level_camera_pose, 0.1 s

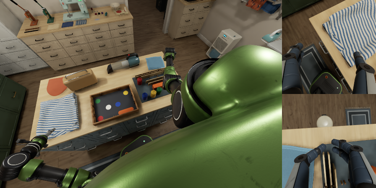R 307 757 779, 42 91 2, 32 -13 -94, 14, tips 0 -16 145, 12 15 146, -12 15 146. L -602 688 46, -48 86 15, 29 -1 96, 126, tips 0 75 145, 12 -74 147, -12 -74 147. Base. Head -34 60. Camera 845, 0 87 49, 100 0 0
R577689445542591502532487406014t500500500i500500500m500500500 L349672262452586515529499596126t500500500i500500500m500500500 B500500500 E500500

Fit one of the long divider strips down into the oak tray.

R577692445542591503533488406014 L349672261
